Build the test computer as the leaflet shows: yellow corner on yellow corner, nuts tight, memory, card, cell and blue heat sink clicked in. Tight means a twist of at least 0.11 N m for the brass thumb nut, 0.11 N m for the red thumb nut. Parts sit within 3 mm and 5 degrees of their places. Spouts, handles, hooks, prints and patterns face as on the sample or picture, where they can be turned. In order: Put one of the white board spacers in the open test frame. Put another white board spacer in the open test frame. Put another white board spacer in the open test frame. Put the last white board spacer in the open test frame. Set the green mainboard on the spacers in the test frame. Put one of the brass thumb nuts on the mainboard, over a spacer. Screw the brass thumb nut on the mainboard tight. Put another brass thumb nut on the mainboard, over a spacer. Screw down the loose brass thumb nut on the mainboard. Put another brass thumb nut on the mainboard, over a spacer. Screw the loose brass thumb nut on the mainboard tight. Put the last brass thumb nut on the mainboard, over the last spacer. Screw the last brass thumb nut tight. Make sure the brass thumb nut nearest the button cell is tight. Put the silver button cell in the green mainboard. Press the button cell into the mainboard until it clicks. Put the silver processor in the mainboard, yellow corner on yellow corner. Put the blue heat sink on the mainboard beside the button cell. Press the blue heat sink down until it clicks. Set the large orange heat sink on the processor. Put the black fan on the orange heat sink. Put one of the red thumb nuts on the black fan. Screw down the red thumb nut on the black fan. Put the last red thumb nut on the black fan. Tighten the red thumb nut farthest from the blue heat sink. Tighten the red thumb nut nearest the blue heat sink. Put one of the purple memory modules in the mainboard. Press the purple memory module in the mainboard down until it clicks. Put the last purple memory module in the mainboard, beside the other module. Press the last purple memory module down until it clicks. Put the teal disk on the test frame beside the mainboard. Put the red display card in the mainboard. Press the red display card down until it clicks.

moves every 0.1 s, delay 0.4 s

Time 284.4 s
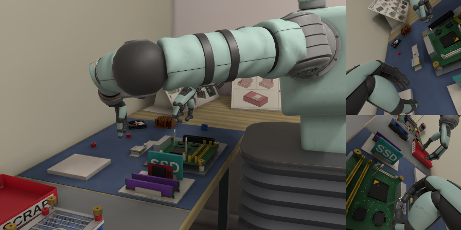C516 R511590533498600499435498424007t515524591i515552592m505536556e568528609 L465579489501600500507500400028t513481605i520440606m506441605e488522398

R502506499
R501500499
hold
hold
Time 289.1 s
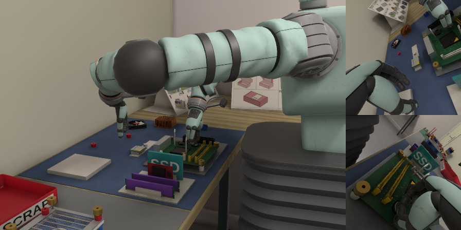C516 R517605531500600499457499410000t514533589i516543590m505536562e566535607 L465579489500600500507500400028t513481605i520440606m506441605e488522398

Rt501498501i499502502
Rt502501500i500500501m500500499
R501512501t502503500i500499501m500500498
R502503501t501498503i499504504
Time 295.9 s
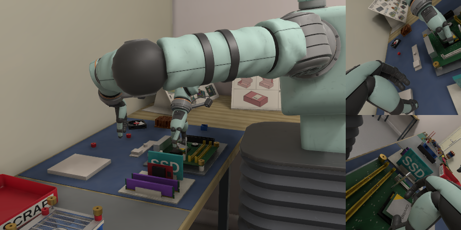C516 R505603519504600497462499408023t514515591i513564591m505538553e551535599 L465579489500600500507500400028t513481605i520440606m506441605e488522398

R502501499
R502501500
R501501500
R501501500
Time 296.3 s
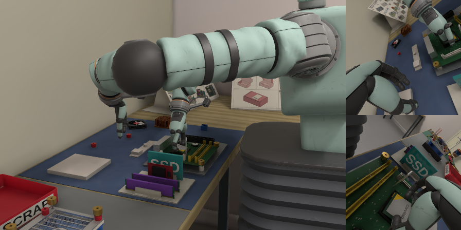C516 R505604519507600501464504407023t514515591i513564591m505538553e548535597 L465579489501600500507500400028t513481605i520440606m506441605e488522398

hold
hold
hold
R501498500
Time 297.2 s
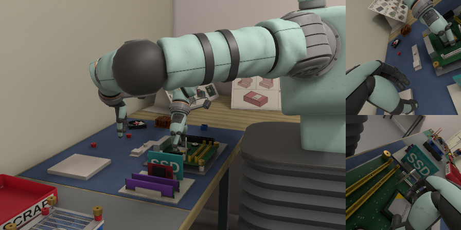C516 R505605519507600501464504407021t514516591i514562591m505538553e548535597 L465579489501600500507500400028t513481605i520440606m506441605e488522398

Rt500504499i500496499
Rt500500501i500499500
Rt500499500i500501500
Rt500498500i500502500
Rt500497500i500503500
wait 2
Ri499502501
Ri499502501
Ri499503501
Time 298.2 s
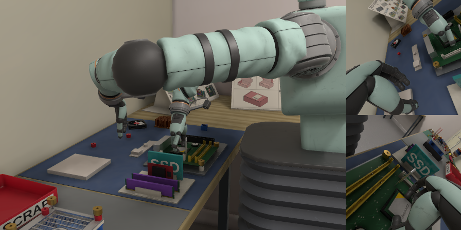C516 R505605519506600501464504407025t513513591i514564590m505538553e548536597 L465579489501600500507500400028t513481605i520440606m506441605e488522398

Rt499499500
R501499500
R501494500
R501485500500499500500
R503476507499494501500i500500501m500499503
R507470519499485501500t501500500i500499500m500499506
R511469528499479500500m500498506
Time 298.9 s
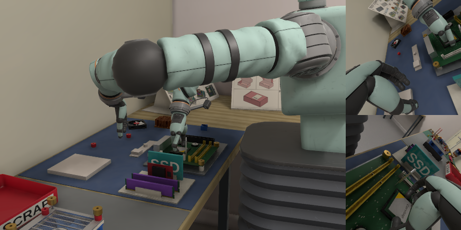C516 R505604519507600501464503407027t513512591i513566591m505538553e548535597 L465579489501600500507500400028t513481605i520440606m506441605e488522398

R513472534498476500500m500499506
R512482531498479500500t500501500m500500504
R509496522499486500500
R505504512500493500500
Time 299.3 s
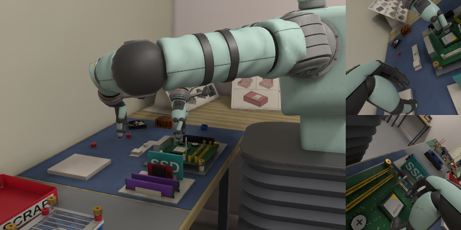C516 R508593527505600501483502402026t513512591i513566591m505537558e553527602 L465579489501600500507500400028t513481605i520440606m506441605e488522398

R502502504
hold
hold
Rt500500501i500501502m500500501
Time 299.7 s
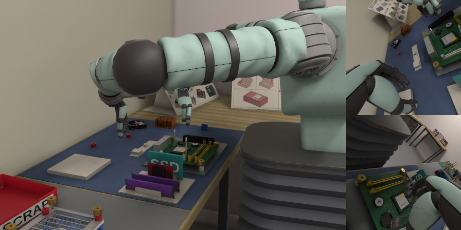C516 R511590537504600500506500400026t513513591i513566591m505537562e558526605 L465579489501600500507500400028t513481605i520440606m506441605e488522398

Rt501496506i500506508m499501510
R501499500t502488512i502515513m498511529
Rt501481512i504520511m499535540
Rt501480507i506516506m500547533
Rt499487502m501543517
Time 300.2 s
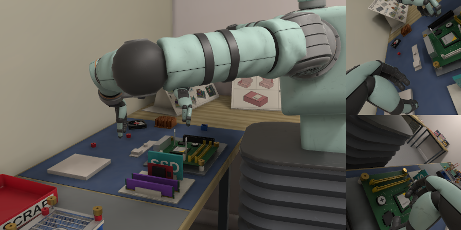C516 R511590537504600500506500400027t513512592i513567594m505536564e558526605 L465579489501600500507500400028t513481605i520440606m506441605e488522398

Rt498494499i504502500m502527503
hold
hold
hold
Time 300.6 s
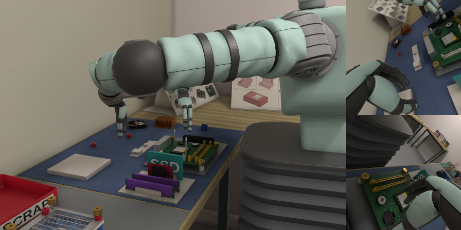C516 R511590537504600500506500400081t514491604i519587605m505582606e558526605 L465579489501600500507500400028t513481605i520440606m506441605e488522398

R504499508500497500500t500509501i500493501m500495500
R507500518500493500500t500515501i500488501m500489500
R511500527499487500500t500516501i500487501m500488500
R513500535499480501500t500513500i500489500m500488500
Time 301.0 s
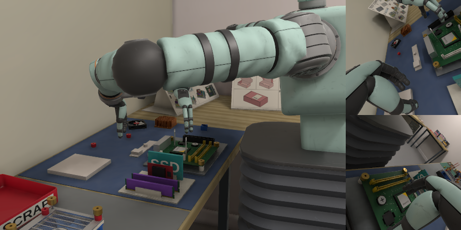C516 R511590537504600500506500400081t513490603i520589604m506590605e558526605 L465579489501600500507500400028t513481605i520440606m506441605e488522398

R513501537499476501500t500512500i500489500m500488500
R513502536500473500500t500507500i500490500m500488500
R513501534500472500500t500505500i500501500m500499500
R512500533500472501500t500509499i500499499m500499499
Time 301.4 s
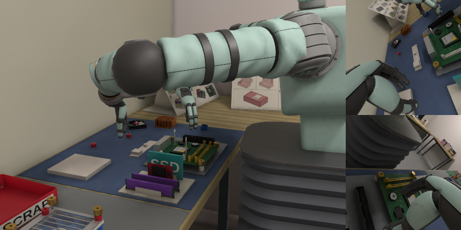C516 R516591551503600500530499405055t513507604i520574606m506576605e564525608 L465579489501600500507500400028t513481605i520440606m506441605e488522398

R512501532500472501500t500501500i500497500m500496500
R513501532500472501500t500502500m500496500
R513501534500472501500t500497500i500498500m500499500
R513502535500473500500t500499500i500499500m500499500
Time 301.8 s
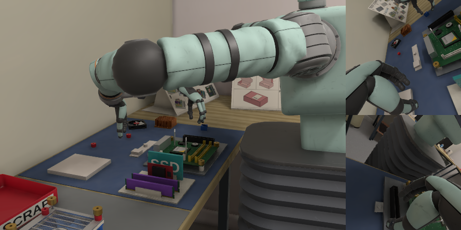C516 R521592565502600500563498422044t513514604i520570606m506570605e565524608 L465579489501600500507500400028t513481605i520440606m506441605e488522398

R513506536501475500500t500498500m500498500
R513511534501478501500
R509513523501485501500
R505513512501491500500
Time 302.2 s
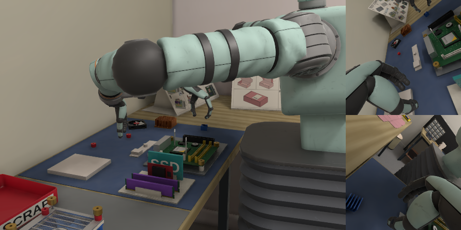C516 R526593580501600499589498454039t513515604i520565605m506567605e567523609 L465579489500600500507500400028t513481605i520440606m506441605e488522398

R502508504
hold
hold
R501498499
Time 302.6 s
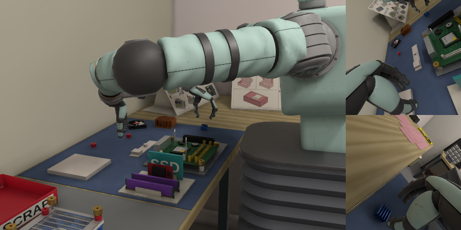C516 R530599591501600499597499477038t513514604i520565606m505565605e570526610 L465579489500600500507500400028t513481605i520440606m506441605e488522398

R501499499e496498499
R501506499
R501512499500499501500
R500512499
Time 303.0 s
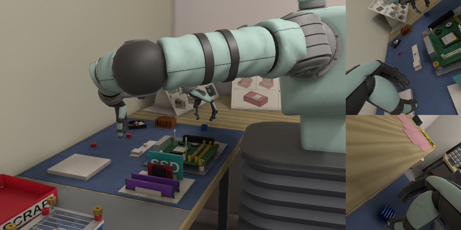C516 R530600591501600500598499478038t513514604i520565606m505565605e569527610 L465579489501600500507500400028t513481605i520440606m506441605e488522398

R501510500
R501508499501500500500
R501506499
R501503499
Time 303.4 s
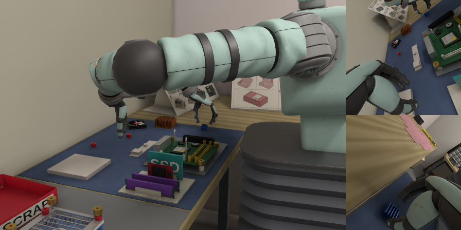C516 R529604591500600499598500479038t513514604i520565606m505565605e569529609 L465579489501600500507500400028t513481605i520440606m506441605e488522398

hold
hold
Rt500502500i500497500m500497500
Rt500505500i500495500m500495500
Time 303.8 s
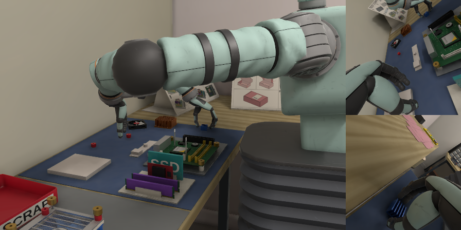C516 R530608591500600500598500479038t513514604i520565606m505565605e568531609 L465579489501600500507500400028t513481605i520440606m506441605e488522398

Ri500495500
Rt500504500i500494500m500495500
Rt500504500i500494500m500495500
Rt500504500i500494500m500495500
Ri500494500m500495500
Rt500504500i500494500m500495500
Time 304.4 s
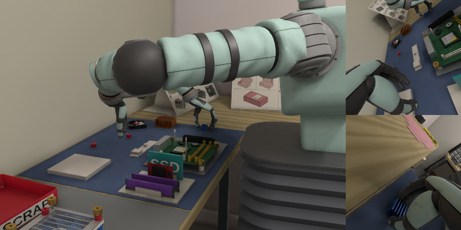C516 R530608591500600500598500479030t513518604i520560606m505560605e568531609 L465579489501600500507500400028t513481605i520440606m506441605e488522398

Rt500499500i500499500m500497500
Rt500504499i499498499m500499499
Rt501509498i499496498m500498498
Rt501510498
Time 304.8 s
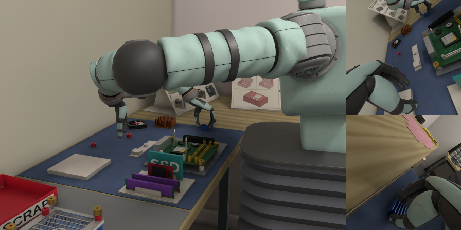C516 R530608591500600500598500479022t513520605i520554606m505555605e568531609 L465579489501600500507500400028t513481605i520440606m506441605e488522398

Rt501510498i499495499m500497499
Rt500508498
Rt500505499i500497499m500498500
hold
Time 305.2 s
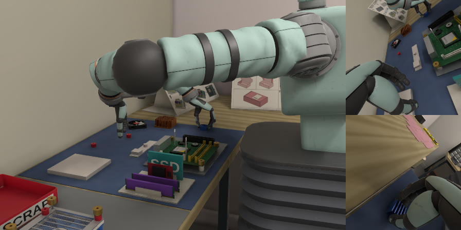C516 R530608591500600500598500479019t513522604i520553605m506554605e568531609 L465579489501600500507500400028t513481605i520440606m506441605e488522398

hold
R500490498
R499481495
R494478483500502500500
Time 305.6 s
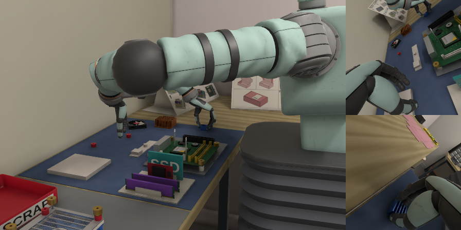C516 R530608591500600500598500479020t512521604i520553605m506555605e568531609 L465579489501600500507500400028t513481605i520440606m506441605e488522398

R489478469500503500500
R484483457500503500500
R481489450499505500500t501507499m499496499
R480491447499506500500i499496499
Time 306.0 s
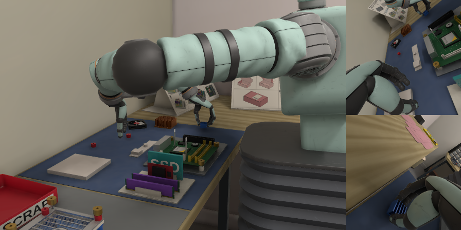C516 R528601587500600500597500478020t512521604i521553605m506555605e567527609 L465579489500600500507500400028t513481605i520440606m506441605e488522398

R480492447500506500500t501508498
R480492447500505500500t501509498i499495499m500496498
R481493447499505500500
R482497451499505500500t501508498
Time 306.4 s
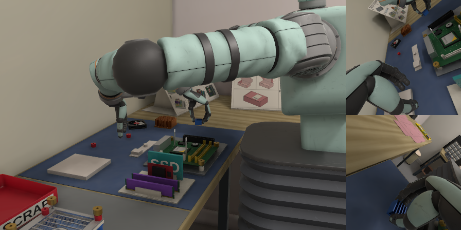C516 R520596566500600500596500471020t513521604i521553605m505554605e556528603 L465579489501600500507500400028t513481605i520440606m506441605e488522398

R484502458499504501500
R490509472
R496512486
R499507495
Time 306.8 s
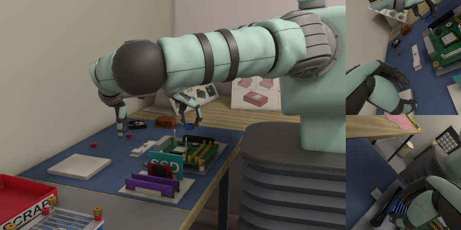C516 R512594546501600501594500465020t513522604i520553605m505554605e542530592 L465579489501600500507500400028t513481605i520440606m506441605e488522398

hold
hold
R501499500500501500500
R501499500
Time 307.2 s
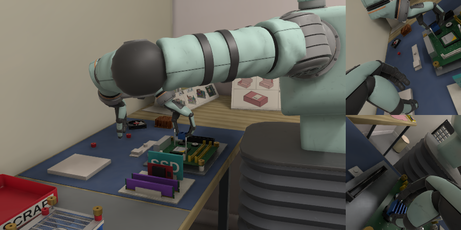C516 R508598535500600500593500462020t513521604i520553605m505554605e537534587 L465579489501600500507500400028t513481605i520440606m506441605e488522398

hold
R502499501500503500500
R503499501500506499500
R502498500500505500500
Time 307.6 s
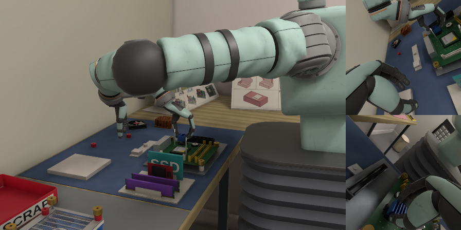C516 R508598535500600500592500462020t513521604i520553605m505554605e537534587 L465579489501600500507500400028t513481605i520440606m506441605e488522398

R501498500500502500500
R501499500
hold
hold
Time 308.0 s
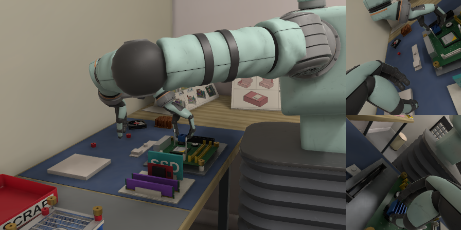C516 R508598535501600500590499457020t513521604i520553605m505554605e538535588 L465579489501600500507500400028t513481605i520440606m506441605e488522398

R501500500
R501502500
R501503500
R501503500
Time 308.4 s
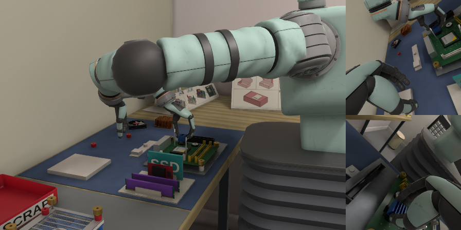C516 R508598535501600500590499456020t513521604i520553605m505554605e538535588 L465579489501600500507500400028t513481605i520440606m506441605e488522398

R502503500
R502502500
R501500500
hold
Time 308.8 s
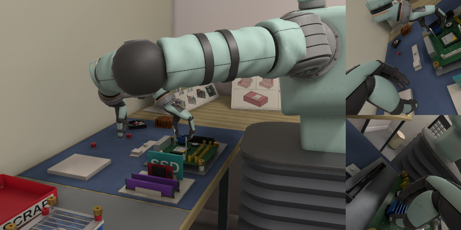C516 R508600535501600500590499456020t513521604i520553605m505554605e538536587 L465579489501600500507500400028t513481605i520440606m506441605e488522398

hold
Rt500504499i499498499m500498499
Rt499500500i500499500m500499500
Rt500499500i500501500m500501500
Rt500499500i500502500m500502500
R501498500t500498500i500503500m500503500
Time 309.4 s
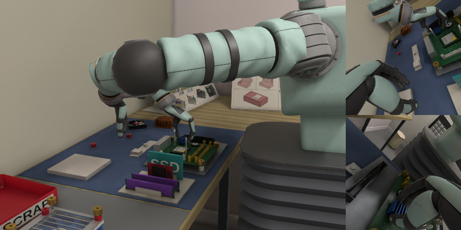C516 R508601535501600500590499456020t513521604i520553605m505554605e538536587 L465579489501600500507500400028t513481605i520440606m506441605e488522398

R502497500t500497500i500503500m500503500
R502494500t500495500i500508500m500506500
R501492500t500498500
R501492499i500505500
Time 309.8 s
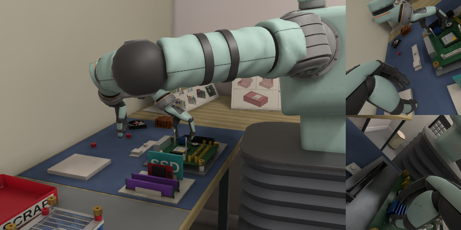C516 R508601535501600500590499456023t512519604i520554605m505556605e538536587 L465579489501600500507500400028t513481605i520440606m506441605e488522398

R501493499
R501495500
hold
hold
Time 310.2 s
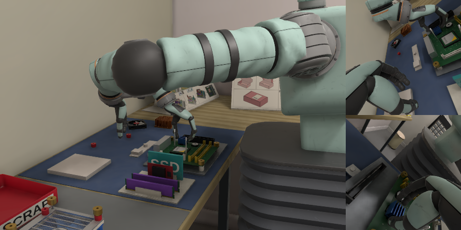C516 R508598535501600500590499456033t512516604i520562605m505562605e538535588 L465579489501600500507500400028t513481605i520440606m506441605e488522398

Rt500504500i500496500m500498500
Rt500506500i500494500m500496500
R500498500
Rt500505500i500494500m500496500
Rt500504500i500494500m500496500
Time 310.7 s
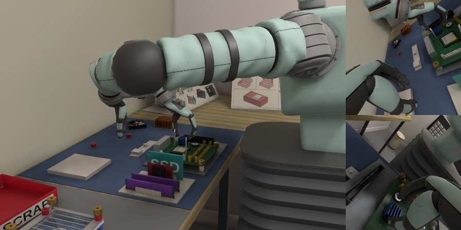C516 R508598535501600500590499456033t512516604i520562605m505562605e538534588 L465579489501600500507500400028t513481605i520440606m506441605e488522398

Rt500504500i500494500m500496500
Rt500504500i500494500m500496500
Rt500504500i500494500m500496500
R500498500t500504500i500494500m500496500
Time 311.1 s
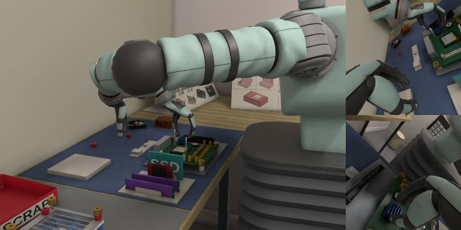C516 R508597535501600500590499456020t513523604i520554606m505557605e538534588 L465579489501600500507500400028t513481605i520440606m506441605e488522398

Rt500504500i500494499m500496500
Rt500504500i499494499m500496500
R501499499t500504500m500496500
R501501499t500504500m500496500
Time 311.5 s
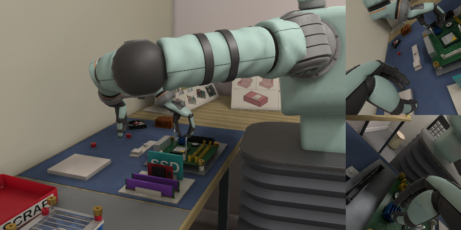C516 R508597535501600500590499456010t513528604i521547606m505552605e538534588 L465579489501600500507500400028t513481605i520440606m506441605e488522398

R501503500t500505500i500499500m500495500
R501504500t500505500m500495500
R501506500m500495500
R502508500t501511496i499496499m500496498
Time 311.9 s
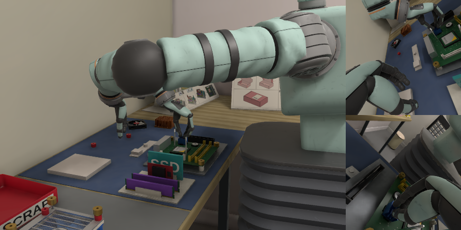C516 R508597535501600500590499456001t513531604i520542605m505548605e538534588 L465579489501600500507500400028t513481605i520440606m506441605e488522398

R502510500t502521490i497491496m499492495
R500499500500500500500t503528486i496487494m499489493
hold
Rt504523488
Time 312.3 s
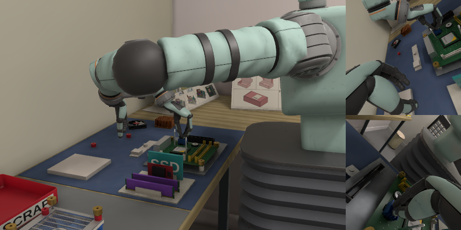C516 R508598535501600500590500456000t513534605i520542605m505543605e538534588 L465579489500600500507500400028t513481605i520440606m506441605e488522398

Rt504522488
hold
R502498500t503516491i497492496m501495497
Rt500492502i503512503m501513504
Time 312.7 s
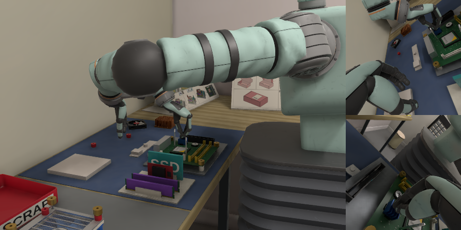C516 R507598535500600500590500456000t512540603i520541605m504540603e538534587 L465579489501600500507500400028t513481605i520440606m506441605e488522398

R502495501500501500500t499460503i504535502m501540505
R502488503500505500500t498448500i503544499m502550503
R500483509500512500500i502537496m500539499
R497484520500520500500t500475496i497521496
